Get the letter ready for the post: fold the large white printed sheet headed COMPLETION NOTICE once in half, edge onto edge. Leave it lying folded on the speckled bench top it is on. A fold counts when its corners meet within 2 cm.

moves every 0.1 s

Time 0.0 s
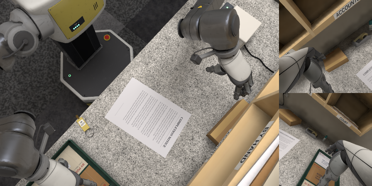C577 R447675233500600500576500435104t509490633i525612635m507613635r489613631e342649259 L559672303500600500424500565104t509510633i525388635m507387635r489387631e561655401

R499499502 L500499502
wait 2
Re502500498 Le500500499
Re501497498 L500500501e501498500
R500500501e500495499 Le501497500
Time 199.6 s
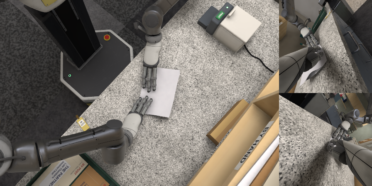C577 R493737275537593496521496598040t530604601i529655604m504666610r481656605e401640247 L510737338534593485531504595038t531394600i529345604m504334610r481344606e558647419

R500496500 L500496501t499505505
R499495501 L500495501
R499495501 L500495501t499503503
R499494501t500501499 L499494501t500499500
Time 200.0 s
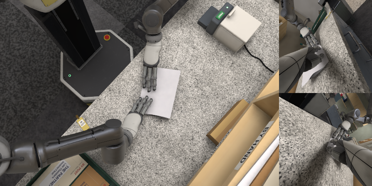C577 R493735274537593495521497598043t530602604i529655604m504666610r481656605e401639247 L510735338534593486531503595042t530398604i529345604m504334610r481344606e559646418

R500494501t501503497 L499494501t501498498
R500494501 L499494501t501497497
R499496501 L500496501
R499497501
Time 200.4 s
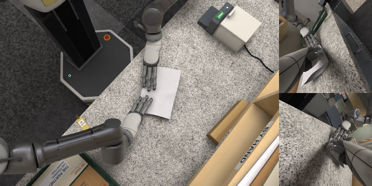C577 R493734274537593495521497598040t530604602i529655604m504666610r481656605e400637246 L510734338534593486531503595039t530395601i529345604m504334610r481344606e559644418

hold
hold
hold
hold
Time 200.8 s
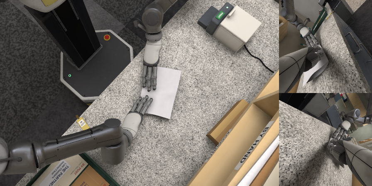C577 R493733274537593495521497598040t530605601i529655604m504666610r481656605e400637246 L510734338534593486531503595039t530395601i529345604m504334610r481344606e559644418

hold
hold
hold
R500498501 L500497501
R501496501 L501494501
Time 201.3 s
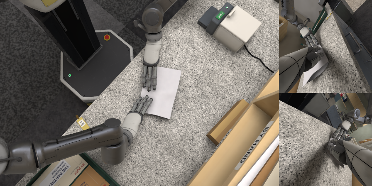C577 R493733274537593495521497598040t530605601i529655604m504666610r481656605e400637246 L510733338534593486531503595039t530395601i529345604m504334610r481344606e559644418

R501494501 L501493501
R501494500 L501494501
R501493500 L501494500
R501493501e504495499 L501493500
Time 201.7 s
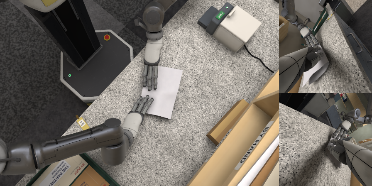C577 R494731274537593495521497598040t530605601i529655604m504666610r481656605e400636246 L511731338534593486531503595039t530395601i529345604m504334610r481344606e560642419

R501493501 L501493500
R501494501 L501494501
R500496501 L500496501e501495498
Le500497497
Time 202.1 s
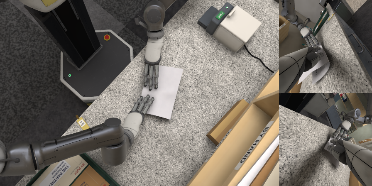C577 R494729274537593495521497598040t530605601i529655604m504666610r481656605e401634246 L511729337534593486531503595039t530395601i529345604m504334610r481344606e561640419

hold
hold
hold
hold
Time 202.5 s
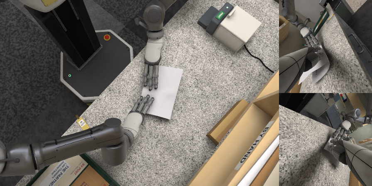C577 R494729274537593495521497598040t530605601i529655604m504666610r481656605e401634246 L511729337534593486531503595039t530395601i529345604m504334610r481344606e561640418

L500499501
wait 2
R500497500 L500498502
R501494500 L502495503
R502492499 L503492503
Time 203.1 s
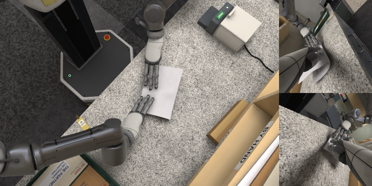C577 R495728274537593495521497598040t530605601i529655604m504666610r481656605e401633245 L512728338534593486531503595039t530395601i529345604m504334610r481344606e561639419

R502492499 L503492503
R502491499 L504492504
R502491499 L504491504
R502491498 L504491504
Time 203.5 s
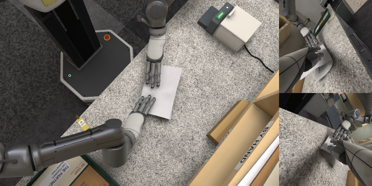C577 R496725273537593495521497598040t530605601i529655604m504666610r481656605e401632245 L513725339534593486531503595039t530395601i529345604m504334610r481344606e562636421

R502491498 L504491504
R501493499 L503494503
L500497502
hold
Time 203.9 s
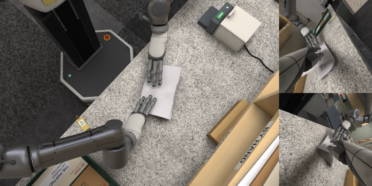C577 R496722272537593495521497598040t530605601i529655604m504666610r481656605e401631245 L515722340534593486531503595039t530395601i529345604m504334610r481344606e563634423

R500499501
hold
hold
hold
R499503507502500502500 L499502506e500500502
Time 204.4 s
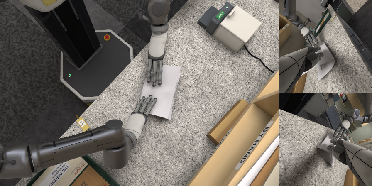C577 R496723272537593495521497598040t530605601i529655604m504666610r481656605e401631245 L515722340534593486531503595039t530395601i529345604m504334610r481344606e563634423

R498508512503500504500 L499505512e500501506
R499511513502500504500 L499509513
R499512511 L499511511
R499512508 L499511507
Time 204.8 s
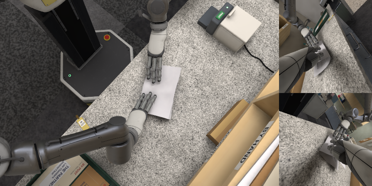C577 R496728277533595498521495598040t530605601i529655604m504666610r481656605e404633246 L514726345534593486531503595039t530395601i529345604m504334610r481344606e562636426

R498511504 L499512504
R498511502 L499512501
R499510501e505509503 L498512501
R499510501e505506502 L498511501
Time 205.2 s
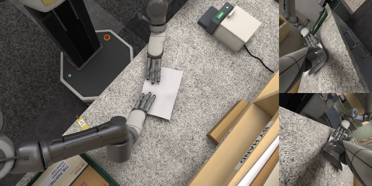C577 R496732278533594498521495598040t530605601i529655604m504666610r481656605e404637247 L514732345534593486531503595039t530395601i529345604m504334610r481344606e561640427

R498510501 L499510501
R498508501 L498509501
R498506501 L498507501
R498505501 L498505501
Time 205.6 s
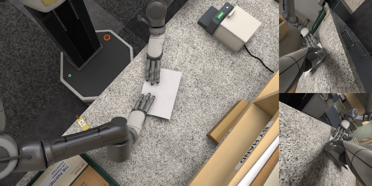C577 R495736278533594498521495598040t530605601i529655604m504666610r481656605e405639247 L514735345534593486531503595039t530395601i529345604m504334610r481344606e560644427

R499504501 L499503501
L500502501
hold
hold
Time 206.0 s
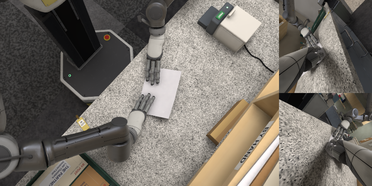C577 R495737278533594498521495598040t530605601i529655604m504666610r481656605e405640248 L514736345534593486531503595039t530395601i529345604m504334610r481344606e560645427

R499499501
hold
hold
hold
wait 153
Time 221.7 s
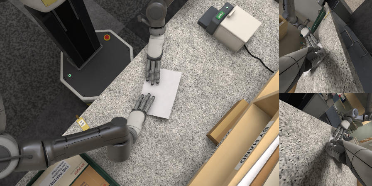C577 R495737278533594498521495598040t530605601i529655604m504666610r481656605e405640248 L514736345534593486531503595039t530395601i529345604m504334610r481344606e560645427

R499498501 L499497501
R499496501 L500496500
R500494500 L500494500
R501492500 L500493501e502493497
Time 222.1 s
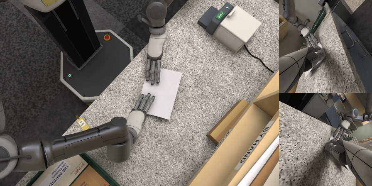C577 R495736277533594498521495598040t530605601i529655604m504666610r481656605e405639247 L514735345534593486531503595039t530395601i529345604m504334610r481344606e560644427

R501491501 L500491501e502492497
R501491501 L501491500e502492498
R500491501 L501491500e502493499
R500490500 L500490500e502493499
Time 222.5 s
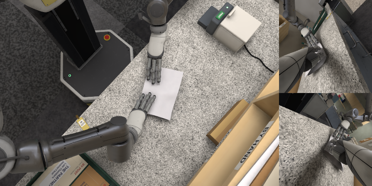C577 R496732278533594498521495598040t530605601i529655604m504666610r481656605e405637247 L514731345534593486531503595039t530395601i529345604m504334610r481344606e561640427

R500489500 L500489500e503491499
R501488500 L501488500e503490499
R501488501 L502488501e503490501
R502487501 L501488501e503490501
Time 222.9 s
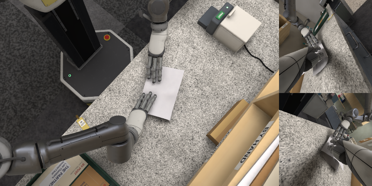C577 R496728277533594498521495598040t530605601i529655604m504666610r481656605e404634246 L515727345534593486531503595039t530395601i529345604m504334610r481344606e562637427

R501487501 L501487500e503489499
R501487500 L501488500e502490498
L500492500
R500496501
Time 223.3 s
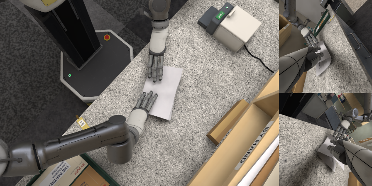C577 R497724277533594498521495598040t530605601i529655604m504666610r481656605e404631245 L515723345534593486531503595039t530395601i529345604m504334610r481344606e563633427

L500499501
hold
hold
hold
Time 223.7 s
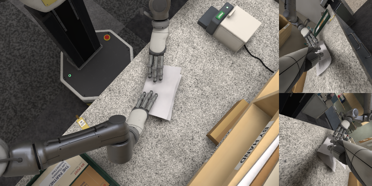C577 R497724277533594498521495598040t530605601i529655604m504666610r481656605e404631245 L516723345534593486531503595039t530395601i529345604m504334610r481344606e563633427

hold
hold
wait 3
R501498500 L500497500
R507490498 L506488498
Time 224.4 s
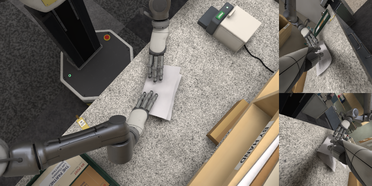C577 R497723277533594498521495598040t530605601i529655604m504666610r481656605e404631245 L516722345534593486531503595039t530395601i529345604m504334610r481344606e563633427

R514482495 L512478496
R518481494 L517475495
R519483494e517496502 L519478495e504473503
R521486494e520498503 L521482494e503475503
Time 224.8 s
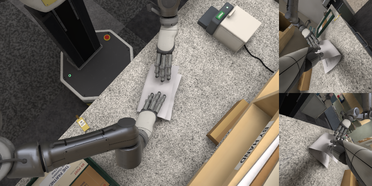C577 R504717274533594498521495598040t530605601i529655604m504666610r481656605e408629246 L522714342534593486531503595039t530395601i529345604m504334610r481344606e565623429

R523489494e522501504 L523485493e502478504
R523492494e522503505 L524488493e501482504
R521494495e521505506 L523492494
R517500496500500499500e518507506 L516501496
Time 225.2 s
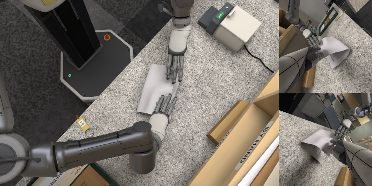C577 R515713272533595498521495598040t530605601i529655604m504666610r481656605e416629247 L534709339534593486531503595039t530395601i529345604m504334610r481344606e565615431

R511508497 L511511498
R507514499 L508518498
R506518499 L507521498
R506521499 L506523499
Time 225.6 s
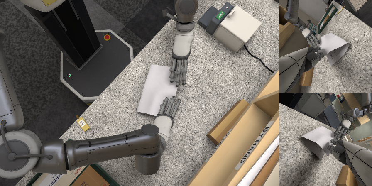C577 R519720270533594498521494598040t530605601i529655604m504666610r481656605e421634250 L537717338534593486531503595039t530395601i529345604m504334610r481344606e565620431

R506522499 L506524499
R505520499 L505523499
R503519499e513513509 L504522499e498519497
R502516499 L503520500e497517497
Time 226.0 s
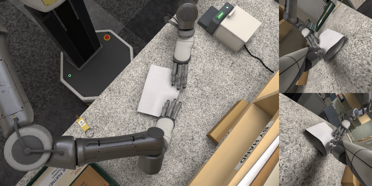C577 R521728270533594498521494598040t530605601i529655604m504666610r481656605e425641253 L539726338534593486531503595039t530395601i529345604m504334610r481344606e564628431

R502514500 L502517500e497516498
R501513501 L501515500e497515499
R499511501 L499513500e497513498
R498509500 L499511501
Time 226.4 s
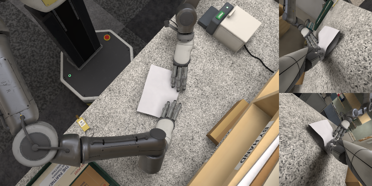C577 R522734270533594498521494598040t530605601i529655604m504666610r481656605e427644255 L540733337534593486531503595039t530395601i529345604m504334610r481344606e563634431

R499507500 L499508500
R499503501
R499500501
L500499501
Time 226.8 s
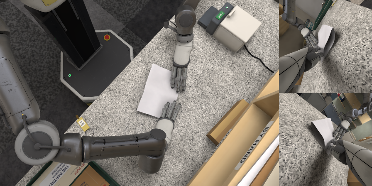C577 R522736270533594498521495598040t530605601i529655604m504666610r481656605e428646256 L540735337534593486531503595039t530395601i529345604m504334610r481344606e562636431

hold
hold
L499499500
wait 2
R499496501 L499496500
R499494501 L499494500
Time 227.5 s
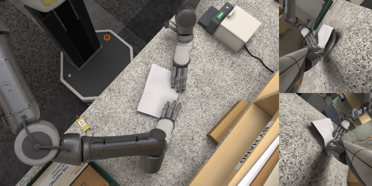C577 R522735270533594498521495598040t530605601i529655604m504666610r481656605e428646256 L540734337534593486531503595039t530395601i529345604m504334610r481344606e562636431

R499492500 L499492501
R499492501 L499492501
R499491501 L499492501
R499491501 L499491500
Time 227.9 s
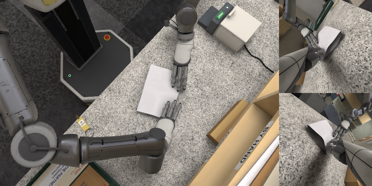C577 R522732270533594498521495598040t530605601i529655604m504666610r481656605e427644255 L540732337534593486531503595039t530395601i529345604m504334610r481344606e563634431

R499490500 L499490500
R498490500 L499490500
R498489501 L499489501
R499487501 L499488501
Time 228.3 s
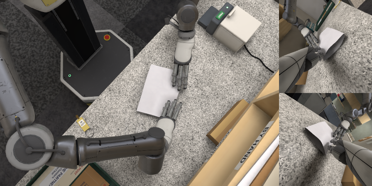C577 R522728270533594498521495598040t530605601i529655604m504666610r481656605e426641254 L540727337534593486531503595039t530395601i529345604m504334610r481344606e564630431

R499486501 L499486501
R499486501 L499487501
R499491500 L499491500
hold
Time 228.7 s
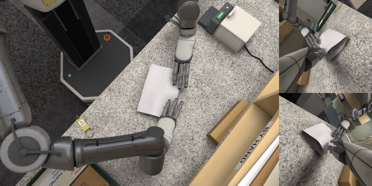C577 R522724270533594498521495598040t530605601i529655604m504666610r481656605e425639252 L540723337534593486531503595039t530395601i529345604m504334610r481344606e564626432

hold
hold
hold
hold
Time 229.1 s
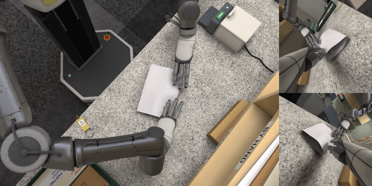C577 R522724270533594498521495598040t530605601i529655604m504666610r481656605e425639252 L540723337534593486531503595039t530395601i529345604m504334610r481344606e564626432

L500495504e501494500
R499499501 L501490508e502488505
Re506498501 L502486511
L502485512
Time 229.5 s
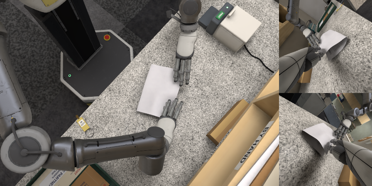C577 R522724270533594498521495598040t530605601i529655604m504666610r481656605e425638252 L541719341534593486531503595039t530395601i529345604m504334610r481344606e565623434

L502485511
L502485511
L502485511
L502486511
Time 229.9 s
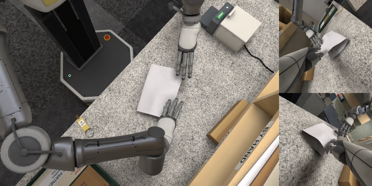C577 R522724270533594498521495598040t530605601i529655604m504666610r481656605e425638252 L542713345534593486531503595039t530395601i529345604m504334610r481344606e565617440

L501491507
hold
hold
hold
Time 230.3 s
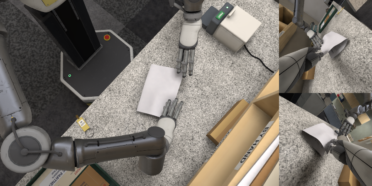C577 R522724270533594498521495598040t530605601i529655604m504666610r481656605e425638252 L543712346534593486531503595039t530395601i529345604m504334610r481344606e564615442

hold
hold
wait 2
R494494502 L489500495
R490489503 L480500490
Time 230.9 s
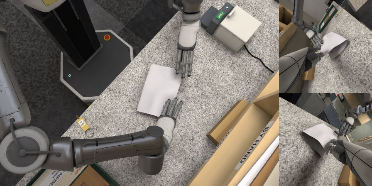C577 R521723270533594498521495598040t530605601i529655604m504666610r481656605e424637252 L540712345534593486531503595039t530395601i529345604m504334610r481344606e565615440

R487488503 L476501490
R485491504 L477503492e501508480
R484495504 L478507495
R483498505 L480511496
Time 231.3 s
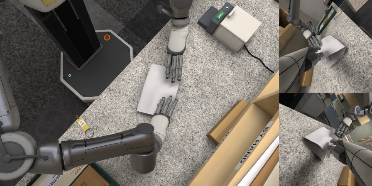C577 R515720271533594498521495598040t530605601i529655604m504666610r481656605e419633249 L531714341534593486531503595039t530395601i529345604m504334610r481344606e565619433

R483501505 L486515498
R485503505 L491518499
R490507504 L496520500
R495512503 L498522501
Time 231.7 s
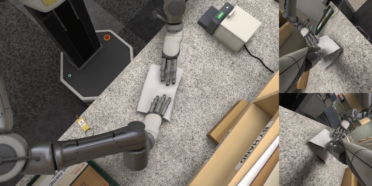C577 R510722273533594498521495598040t530605601i529655604m504666610r481656605e414634248 L528722341534593486531503595039t530395601i529345604m504334610r481344606e564627430

R499517501 L500521501e497516497
R500520501 L500520501
R499520501 L500518500
R499518500e508513506 L500515500
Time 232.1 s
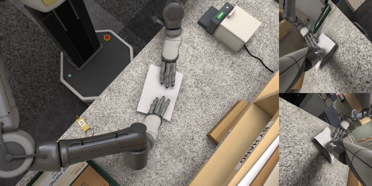C577 R510731273533594498521494598040t530605601i529655604m504666610r481656605e415639249 L529731341534593486531503595039t530395601i529345604m504334610r481344606e563634429

R499515501e509510505 L499512501
R499513501 L499511501
R500510501 L499509501
R500507500 L500506500
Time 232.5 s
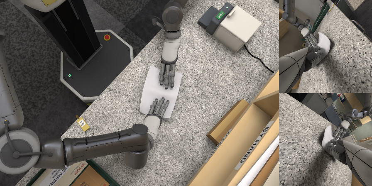C577 R510736273533594498521494598040t530605601i529655604m504666610r481656605e417643251 L529735341534593486531503595039t530395601i529345604m504334610r481344606e562639430

hold
L499501501
Ri500499501
hold
hold
